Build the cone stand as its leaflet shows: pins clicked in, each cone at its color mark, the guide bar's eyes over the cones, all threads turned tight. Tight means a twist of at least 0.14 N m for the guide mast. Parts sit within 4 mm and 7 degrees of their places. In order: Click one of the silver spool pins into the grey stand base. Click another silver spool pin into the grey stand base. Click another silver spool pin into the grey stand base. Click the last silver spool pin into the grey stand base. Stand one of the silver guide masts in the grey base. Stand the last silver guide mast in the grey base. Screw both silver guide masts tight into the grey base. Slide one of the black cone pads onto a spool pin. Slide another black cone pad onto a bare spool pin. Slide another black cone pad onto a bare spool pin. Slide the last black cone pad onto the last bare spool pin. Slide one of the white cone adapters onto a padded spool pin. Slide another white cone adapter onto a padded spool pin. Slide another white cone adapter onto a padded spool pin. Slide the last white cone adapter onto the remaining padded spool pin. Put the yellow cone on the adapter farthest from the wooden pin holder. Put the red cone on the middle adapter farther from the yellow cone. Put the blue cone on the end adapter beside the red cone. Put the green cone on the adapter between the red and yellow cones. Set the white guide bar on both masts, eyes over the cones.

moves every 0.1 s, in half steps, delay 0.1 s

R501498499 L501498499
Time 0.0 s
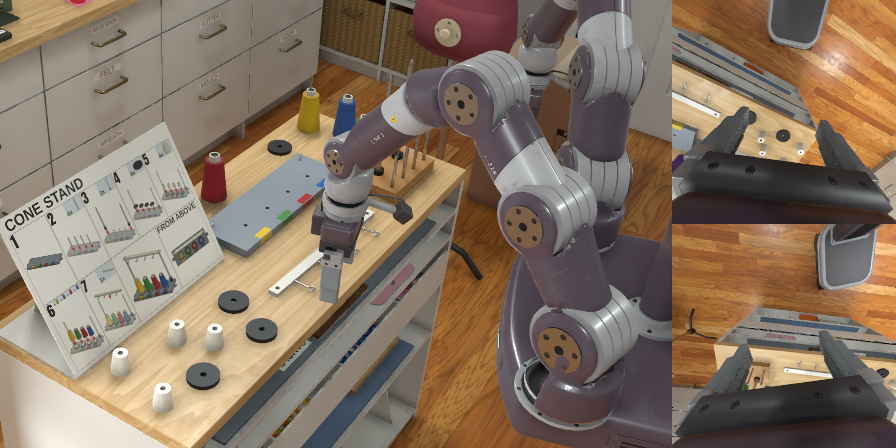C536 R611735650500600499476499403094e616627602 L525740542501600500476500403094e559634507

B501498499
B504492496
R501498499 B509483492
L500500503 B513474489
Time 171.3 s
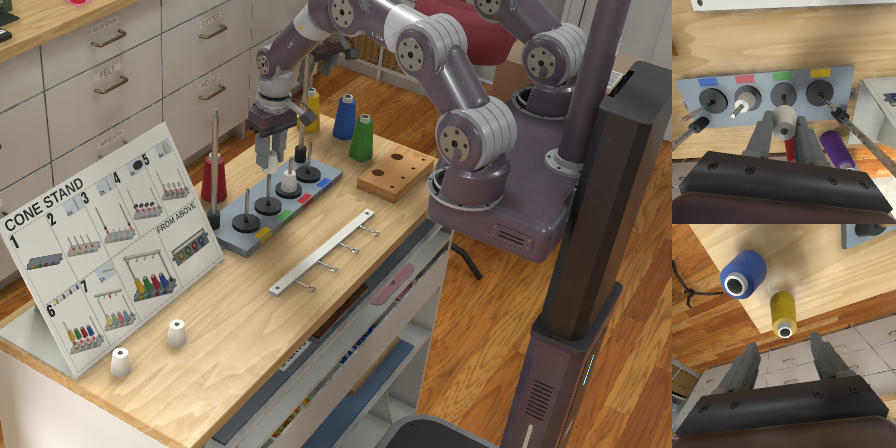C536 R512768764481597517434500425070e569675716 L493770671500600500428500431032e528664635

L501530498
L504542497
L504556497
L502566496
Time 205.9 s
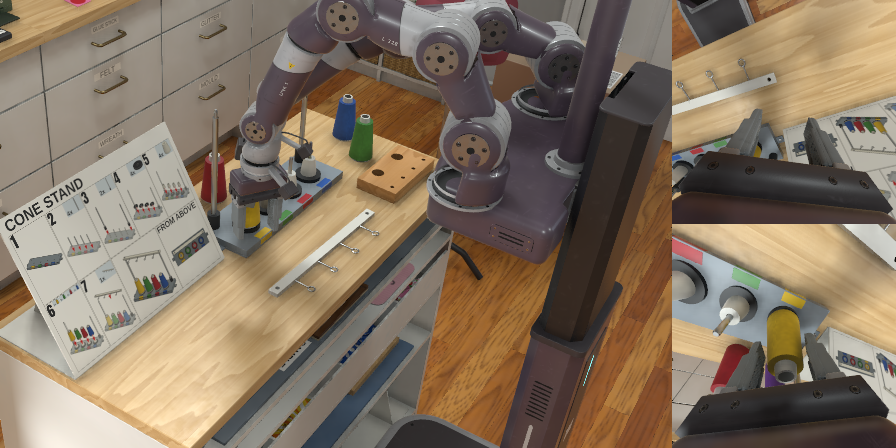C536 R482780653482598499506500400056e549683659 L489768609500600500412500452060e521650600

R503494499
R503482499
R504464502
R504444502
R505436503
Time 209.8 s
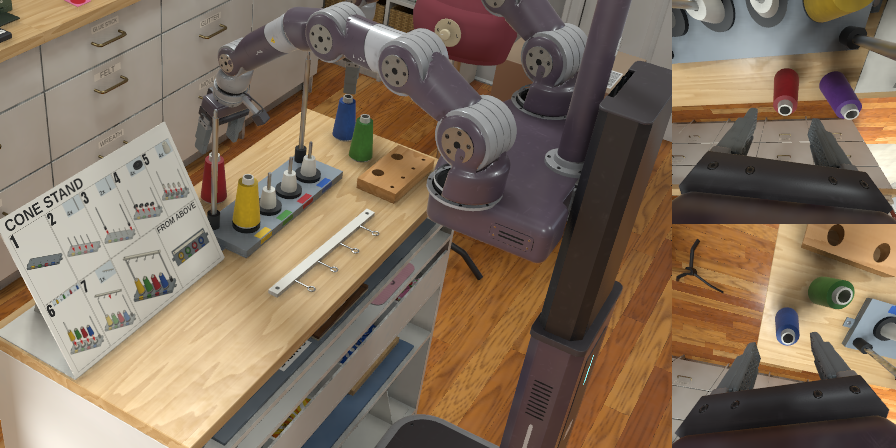C536 R535769760500600500489500401071e575671720 L463768683482597519428500431072e519676634

hold
hold
L501512498
L498528499
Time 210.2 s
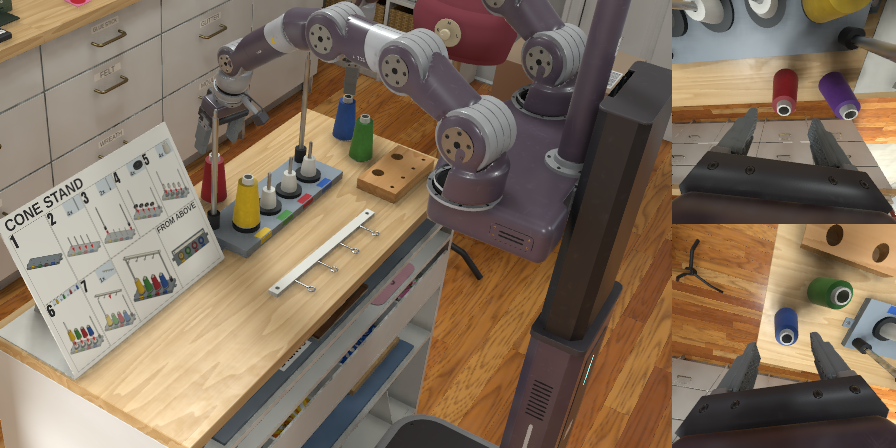C536 R535769760500600500489500401071e575670719 L463768683482597519428500431072e519676633

L498550499
L500562500
L501560498
L502550496
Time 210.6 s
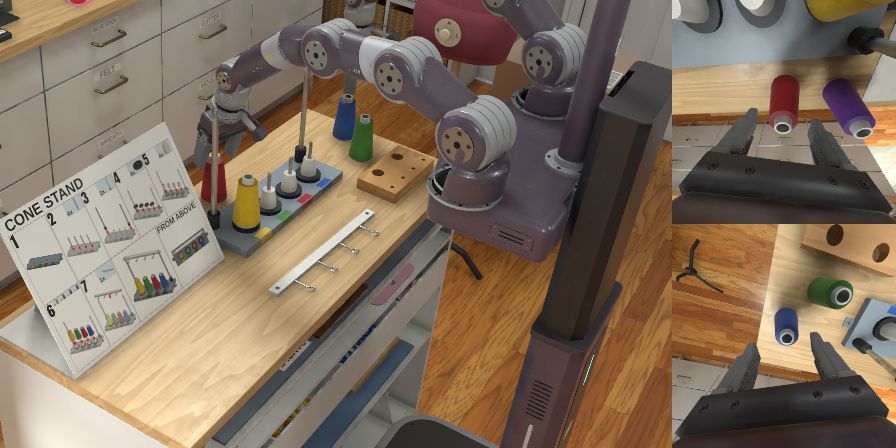C536 R535769760500600500489500401071e575670719 L463779684482597518428500431072e518684635

R502496496 L502534496
L502520496
L501506498
hold
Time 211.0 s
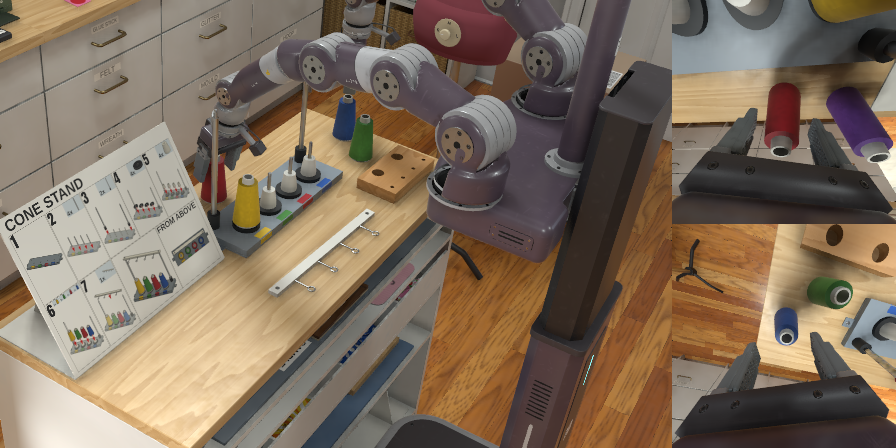C536 R535768760500600500489500401071e575670719 L463786683482597519428500431072e517691635

hold
L504498497500500500468
hold
hold
hold
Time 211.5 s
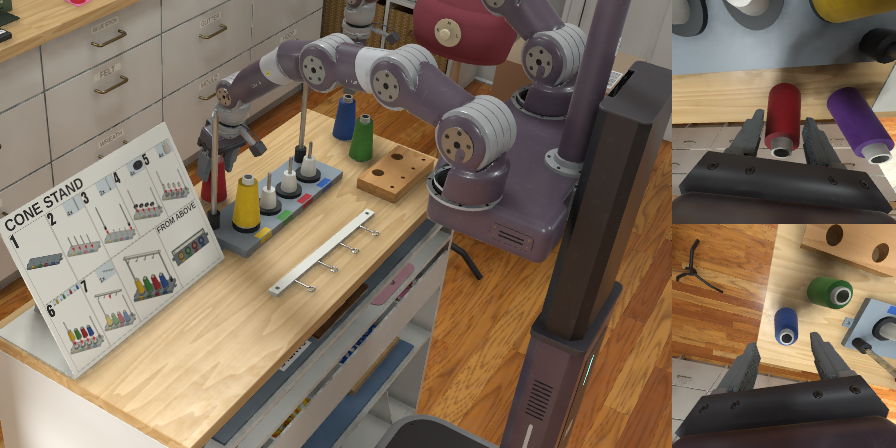C536 R535769760500600500489500401071e575670719 L463786683482597518428500431046e517691635

hold
hold
L502484496
L504466497
L513444500
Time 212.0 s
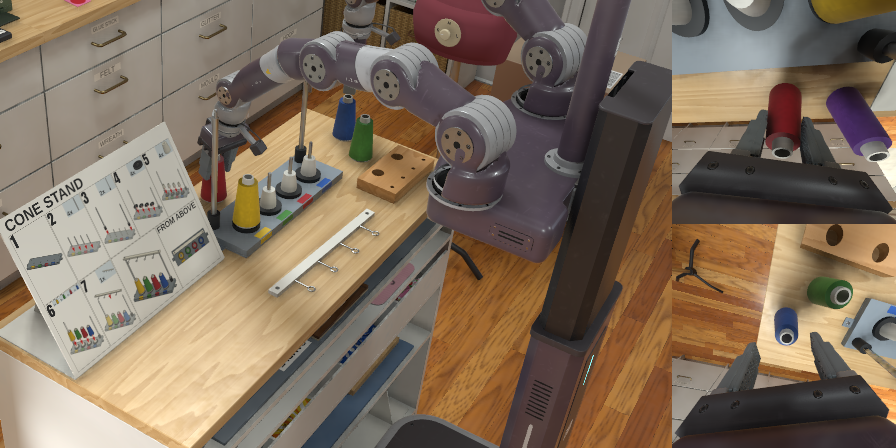C536 R535769760500600500489500401071e575670719 L463785683482597519428500431046e517691635

L530428501500502500500
L547414503500504500500
L561410503500506500500
L573416505500506500500
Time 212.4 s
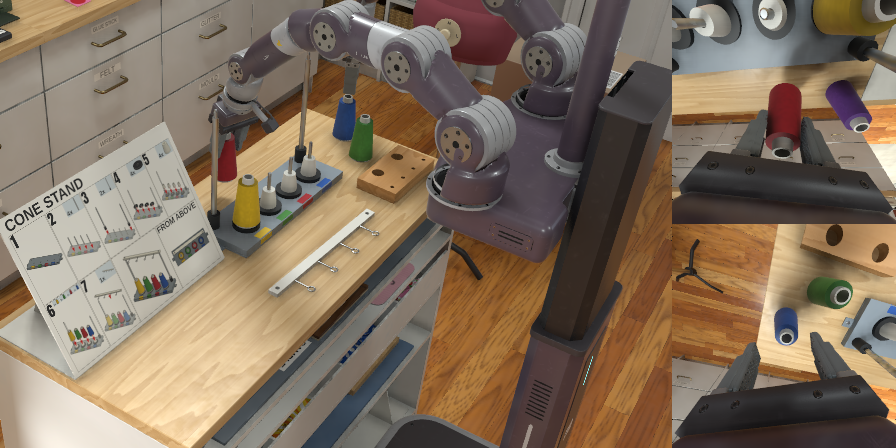C536 R535769760500600500489500401071e575670719 L470770684482596519427500432046e521675635

L581426506499506497500
L591446509499506497500
L598462510501506498500
L594482508501506498500
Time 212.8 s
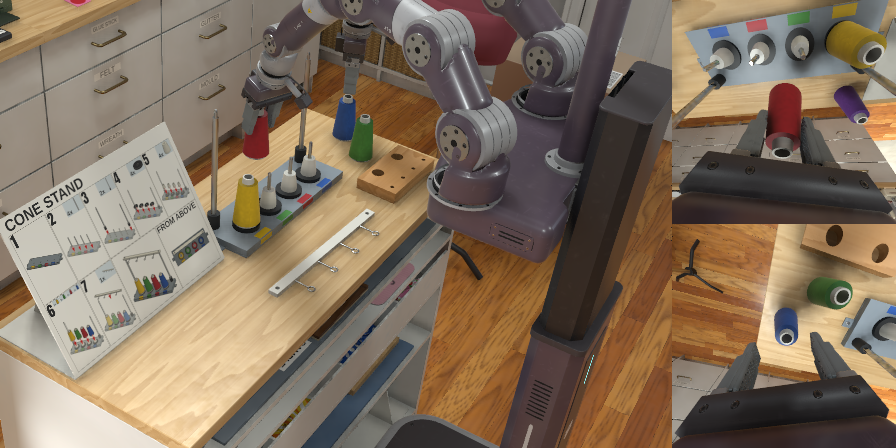C536 R535769760500600500489500401071e575670719 L487756686483596520424500435046e531658634

L582494504
L561500503498504499500
L539502501
L520502501
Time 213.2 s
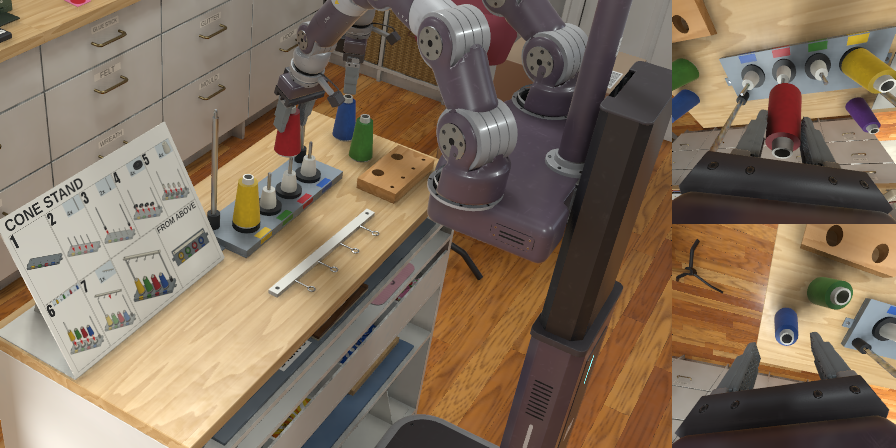C536 R535768760500600500489500401071e575670719 L502755687483597520422499438046e540651635

hold
hold
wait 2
L502510496
L502524496
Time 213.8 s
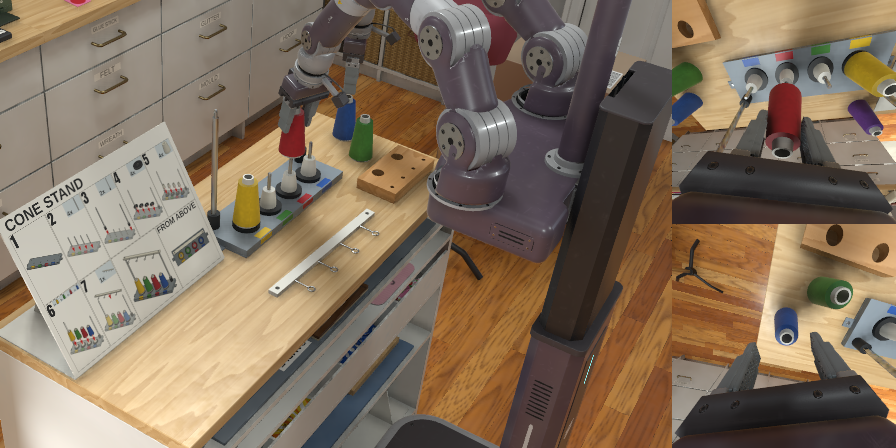C536 R535769760500600500489500401071e575670719 L504756688484597520422500438046e541651635

L502542496
L501556498
L501568498
L502568496
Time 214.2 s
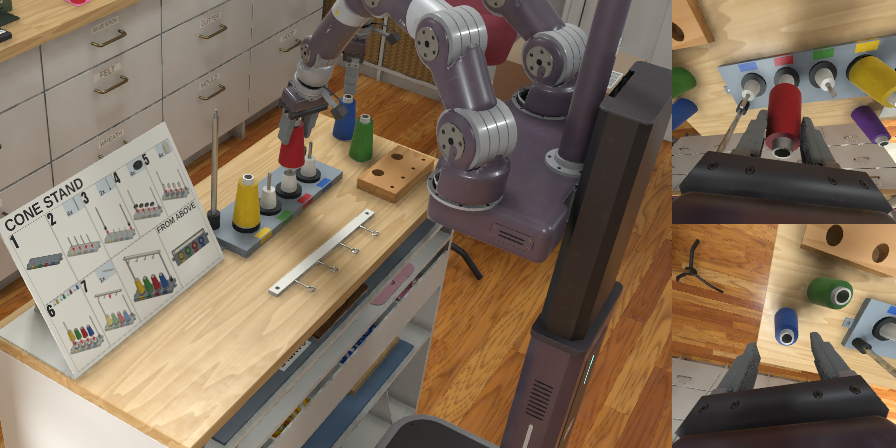C536 R535769760500600500489500401071e575670719 L504764688484597520422500438046e540657638

L502558496
L502544496
L502526496
L502514496
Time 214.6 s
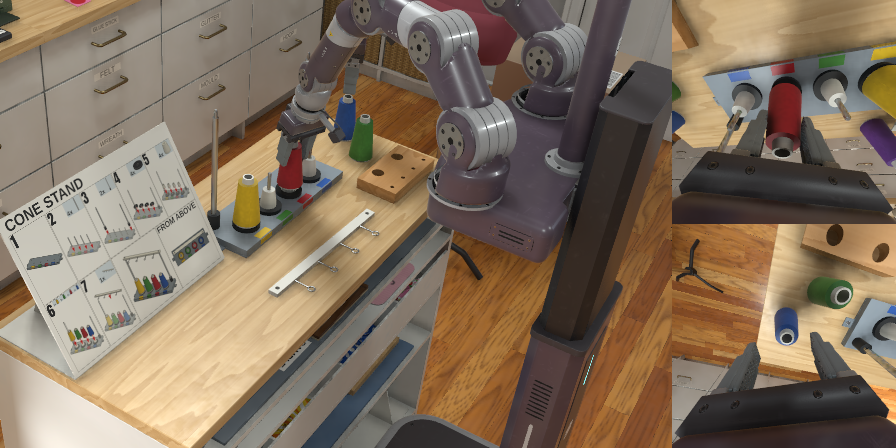C536 R535769760500600500489500401071e575670719 L504777688484597520422499438046e537666641

hold
hold
hold
R498512495
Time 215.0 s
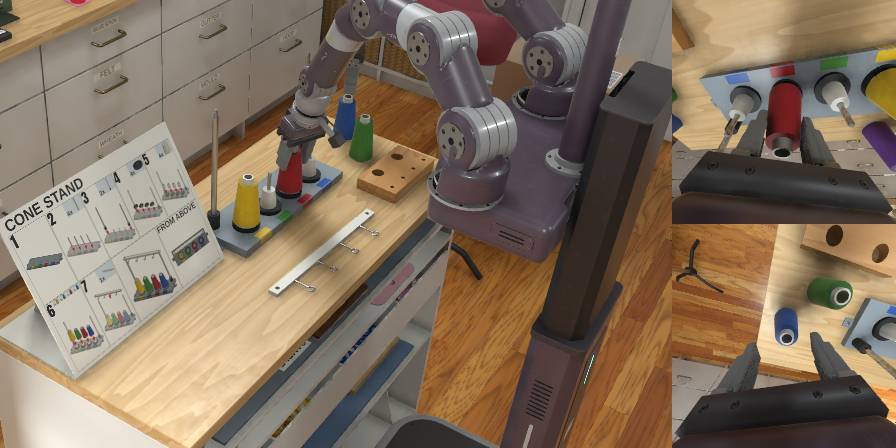C536 R535768760500600500489500401071e575670719 L504779688483597520422499438046e537667641

R495528491
R497548492
R499562493
R500560496
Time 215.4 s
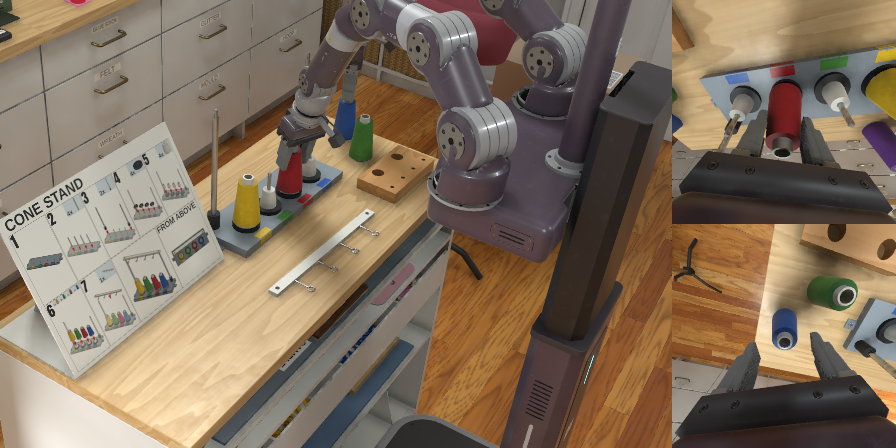C536 R534775759500600500489500401071e573675720 L504779688483597520422499438046e537667641

R500552496
R499534497
R499518497
R501506498
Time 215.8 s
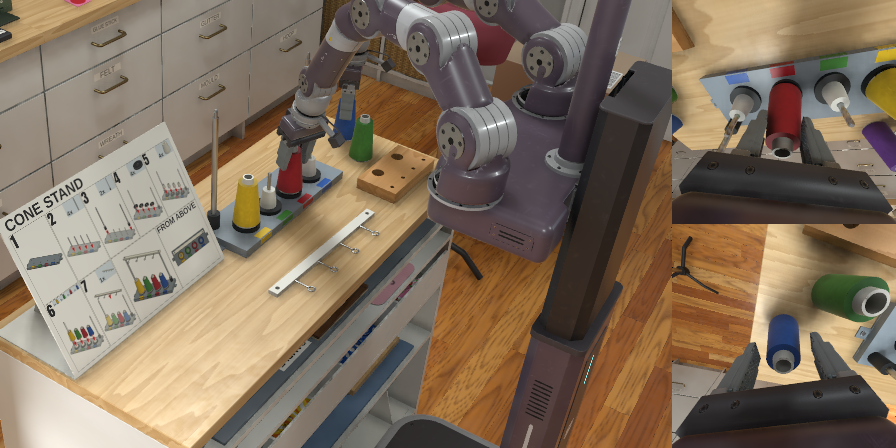C536 R534786759500600500489500401071e572684721 L504779688483597520422499438046e537667641

hold
hold
R499496497500502500469
hold
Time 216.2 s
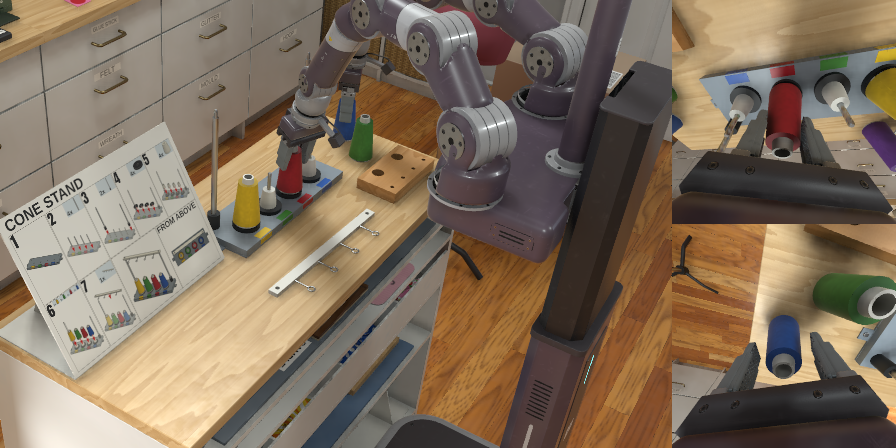C536 R534787759500600500489500401071e572685721 L504779688483597520422499438046e537667641

hold
R502498496
hold
hold
L502502496500500500511
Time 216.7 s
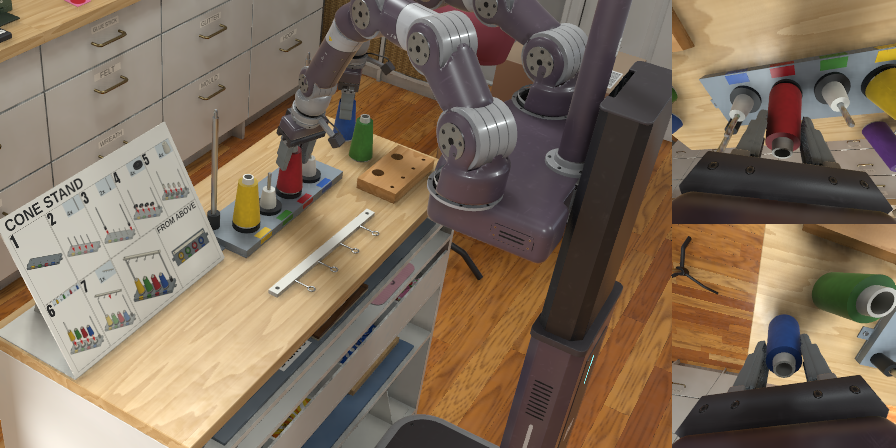C536 R534787759500600500488500401044e572685721 L504779688483597520422499438046e537667641

hold
hold
hold
R501490498 L501488498
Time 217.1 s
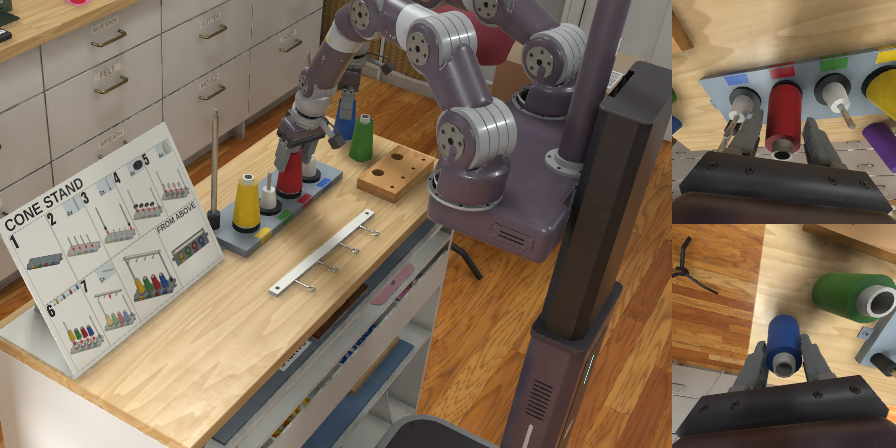C536 R534787759500600499489500401044e572685721 L504780687483597520422499438057e537668642

R501476498 L501474498
R502454496 L499456497
R502432492 L500440496
R501412485 L501438489
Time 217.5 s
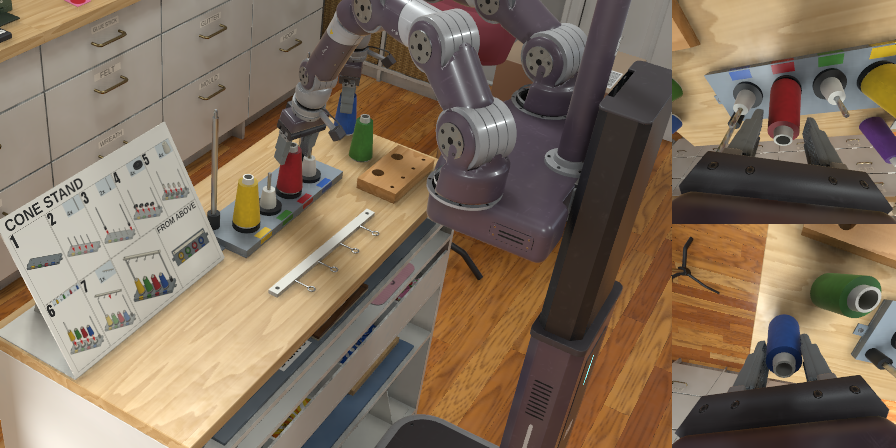C536 R534781759500600500488500401044e573681721 L504773688483597520422499438057e538664640

R500398478 L502450479
R500396464 L498468459497500496500
R499402448500500500500 L496482431494500495500
R497418428 L493492405490500493500
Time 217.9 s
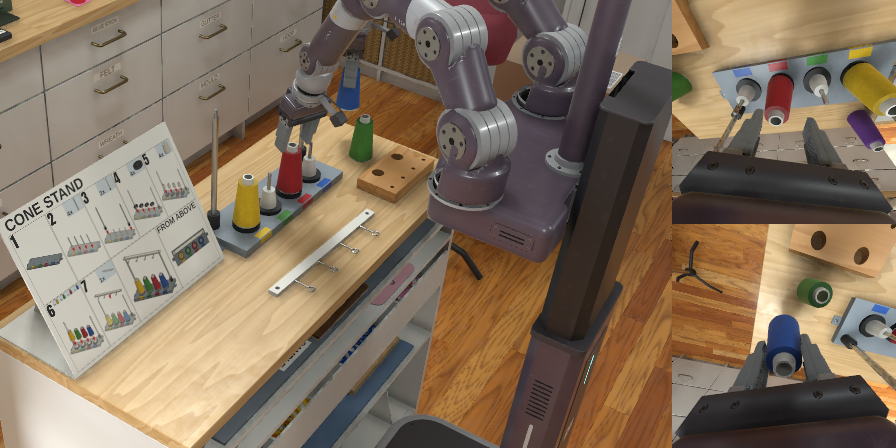C536 R534761754500600500488500401044e575664716 L503764682485597519422500438057e539655636

R494438408 L493500390489500490500
R488452396 L493506381487500489503
R480460395 L493510381487500489500
R470462397 L493512381485500490500
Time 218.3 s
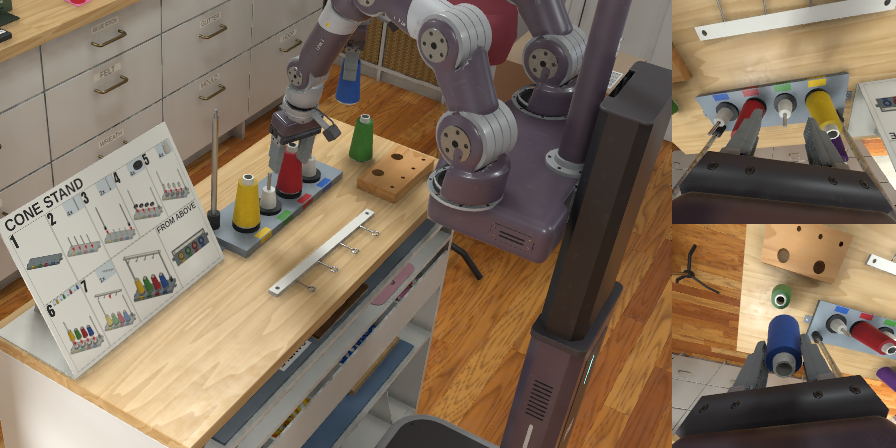C536 R532749735499600501489501401044e577649704 L502765659491599512422500438060e535650627

R459464402 L493512381485500490500
R451468409 L493510390486498491500
R444472415 L496508403488498492500
R445490426 L497506423491500496500
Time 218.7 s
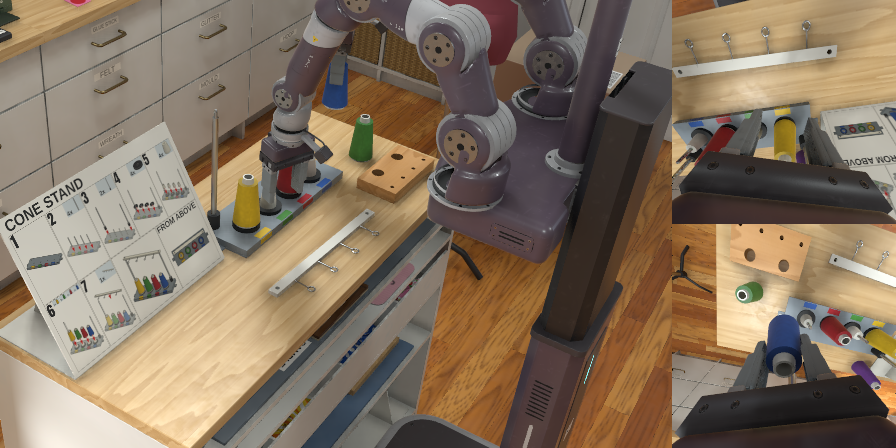C536 R523742716500600501489501401044e575643692 L500767636498600503422500437060e530648617

R452516439 L497504447
R464540456 L500502469
R477558473 L502500487498500499500
R489560486
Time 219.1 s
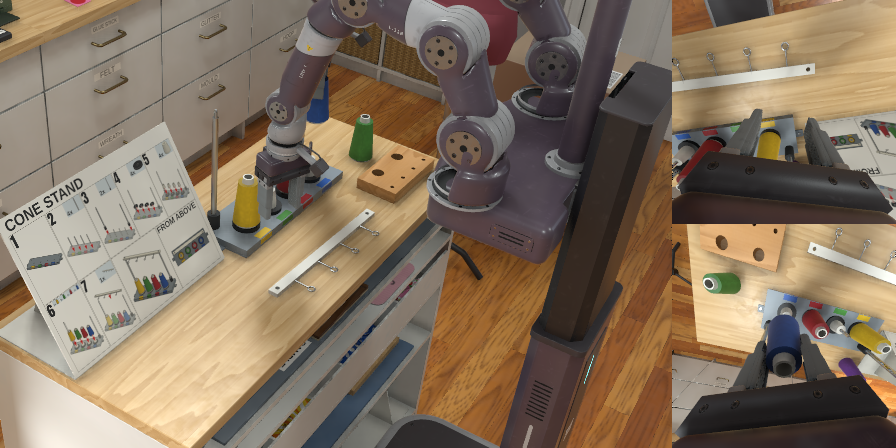C536 R514747704500600500489501401044e568647686 L499768626500600501422500438060e528648611

R498546495
R501526498
hold
hold
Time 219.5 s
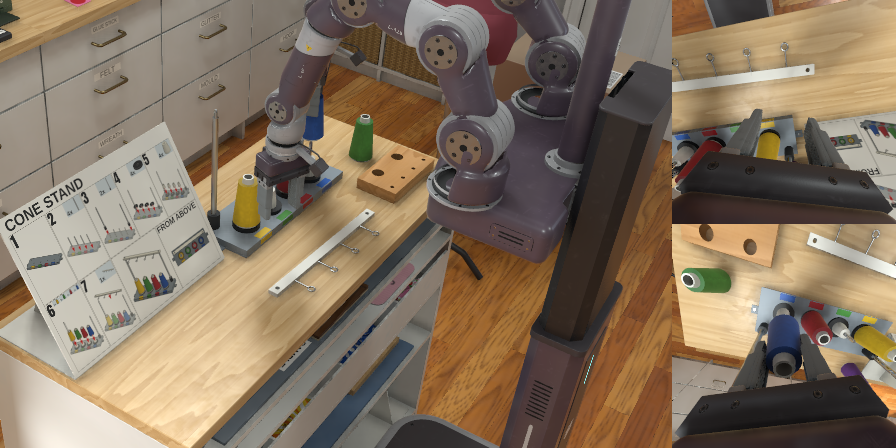C536 R513755703500600500489500401044e564653686 L499768626500600500422500437060e527648611

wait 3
R503498499
hold
R504498500 L504498502
R504498502
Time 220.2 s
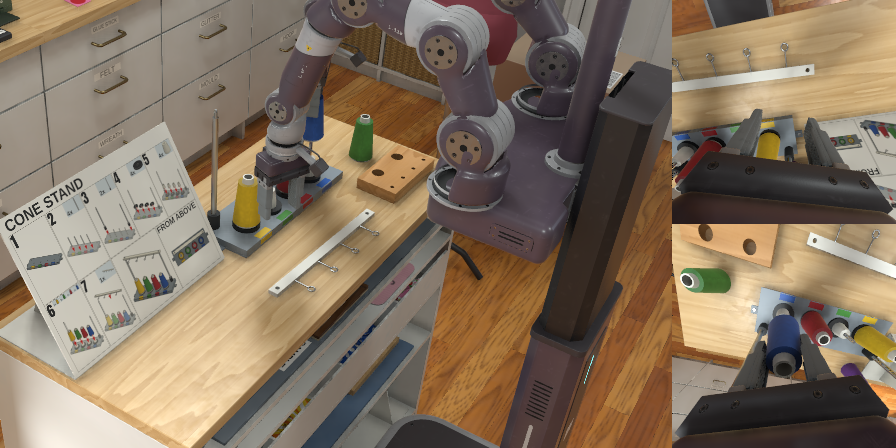C536 R513755703500600500489500401044e564653686 L499768626500600500422500437060e527648611

hold
hold
hold
R504510500
R506526501
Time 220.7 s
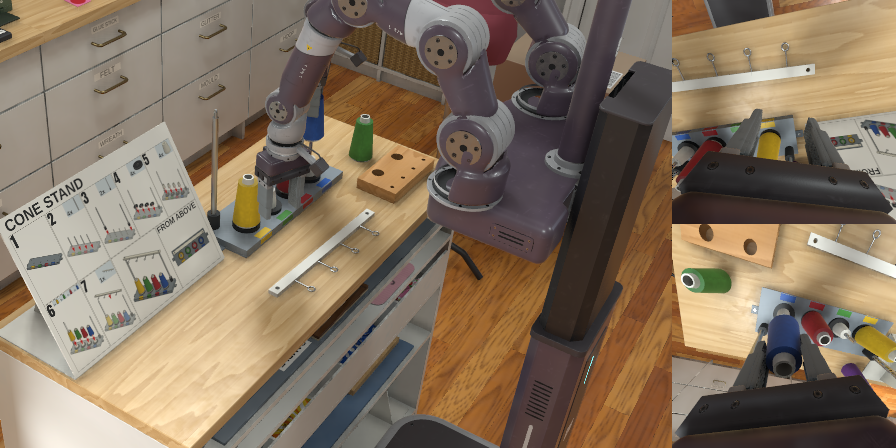C536 R513755703500600500489500401044e564653687 L499768627500600500422500438060e527648611

R504544500
R503558499
R500568500
R502570501
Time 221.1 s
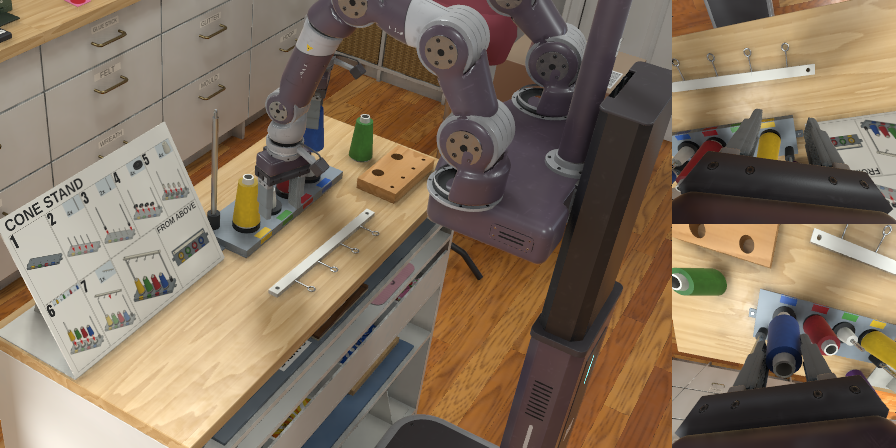C536 R513764703500600500489500401044e562659688 L499768627500600500422500438060e527648611

R503558499
R503546499
R503528499
R503516499
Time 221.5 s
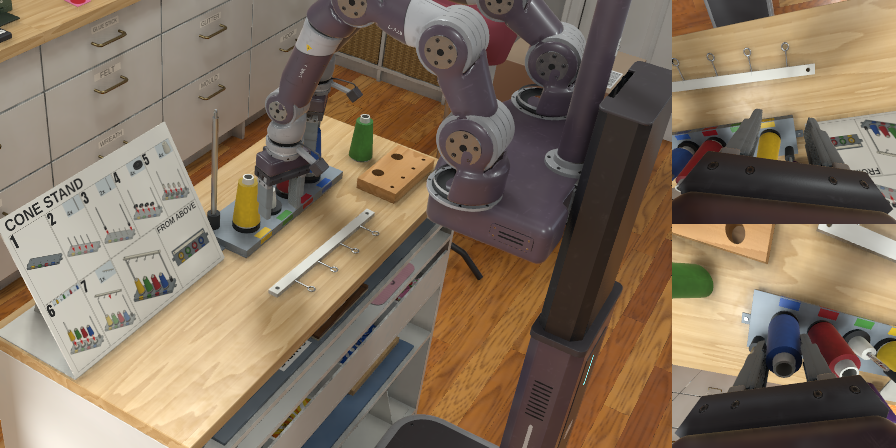C536 R513778704500600500489500401044e558668689 L499768627500600500422500438060e527648611

hold
hold
R503500499500500500512
hold
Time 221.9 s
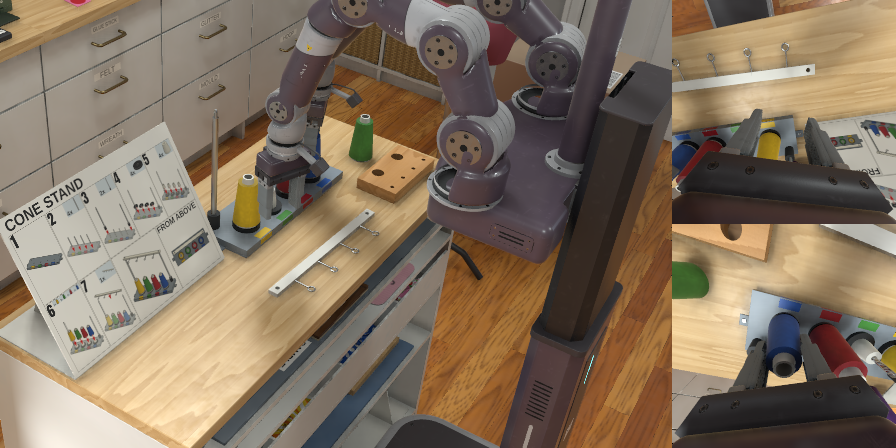C536 R513780703500600500489500401044e558670689 L499768627500600500422500438060e527648611

hold
hold
R502494501
R503482499
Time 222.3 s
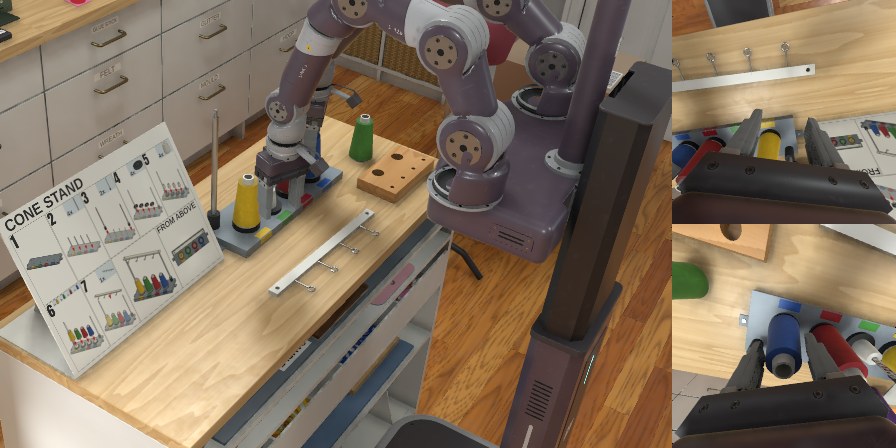C536 R513780703500600500489500401056e558670689 L499768627500600500422500438060e527648611

R503466499
R503446499
R504432500
R515436496
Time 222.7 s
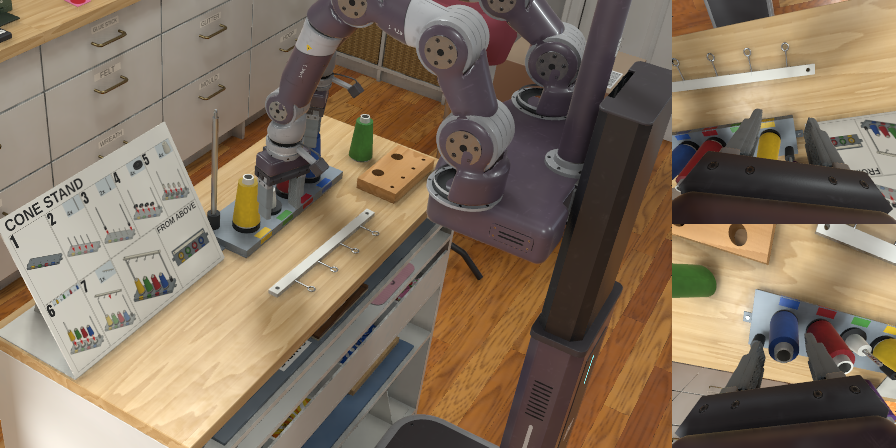C536 R513772704500600500489500401056e559665688 L499768627500600500422500438060e527648611

R530452493500500500500
R554474486499500502500
R574488485501500503506
R580500499501500503500
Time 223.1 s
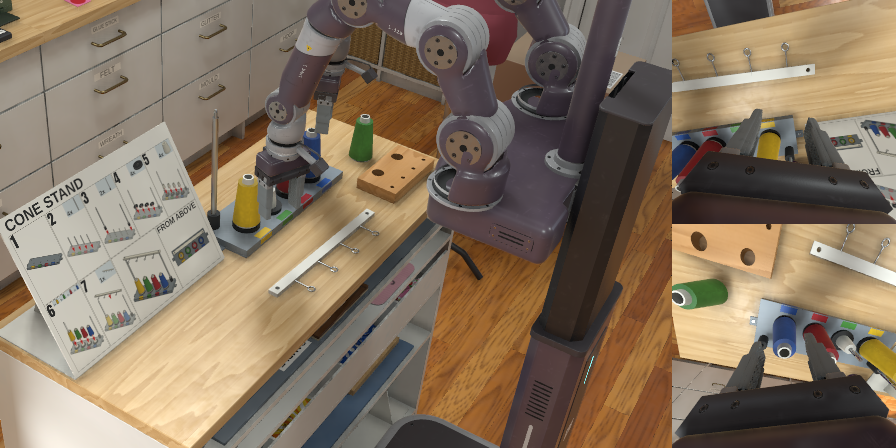C536 R521763702498600500489500401060e565655687 L499768627500600500422500438060e527648611

R576506522500500504507
R567510555
R559512584500500504500
R548512601500500504500
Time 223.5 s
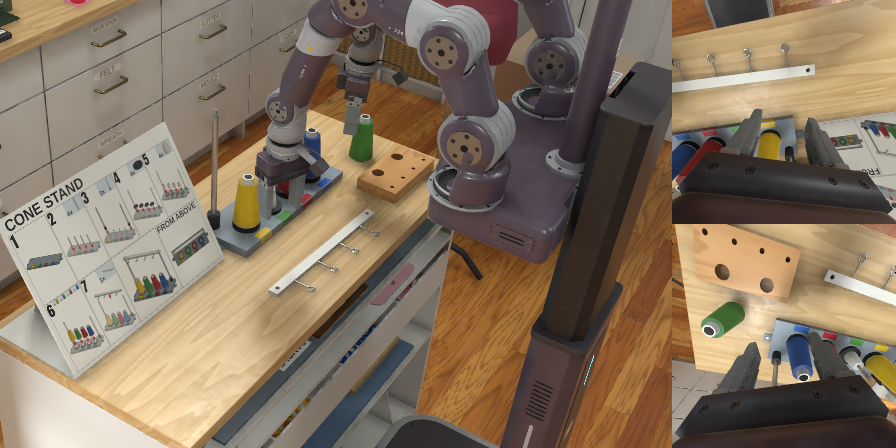C536 R536765709495600500489500401069e573649690 L499768627500600500422500438060e527648611

R538512605502500505500
R531510597
R524506583503500504503
R516504559
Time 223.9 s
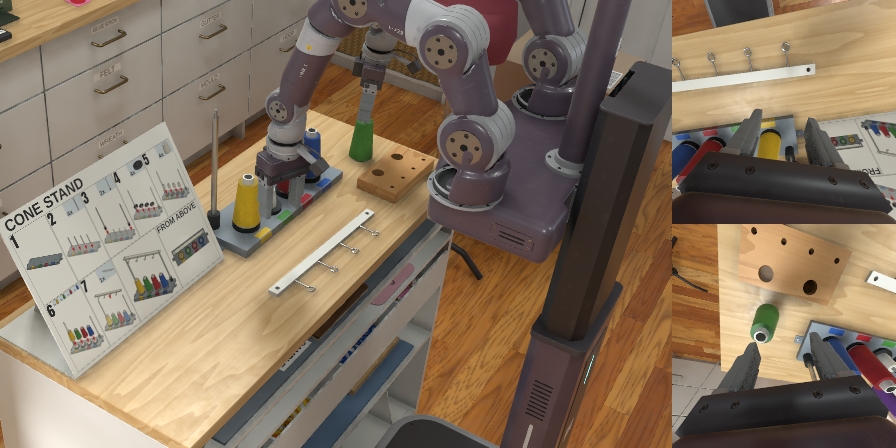C536 R543767729492600500489499401070e579652703 L499768627500600500422500438060e527648611

R510502538
R505500518 L501500498
hold
hold
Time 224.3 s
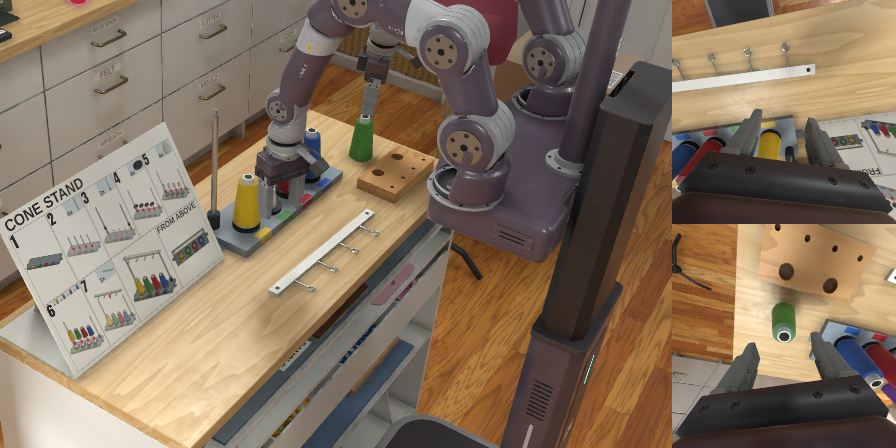C536 R545768737491600501489500401072e581654708 L499768627500600500422500437060e527648611

hold
hold
R503500499
R503502499
R501512498
